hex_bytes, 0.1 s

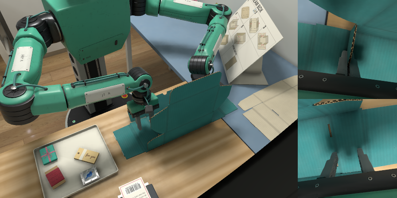R -7 749 545, 10 98 -20, -88 0 -47, 44. L 235 765 630, 17 93 -31, -88 0 -48, 2. Base. Camera 1585, 1 74 67, 100 -1 0

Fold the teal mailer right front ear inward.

7438D37EA80284A7FEDFD8008008007FF807803FFF800800800
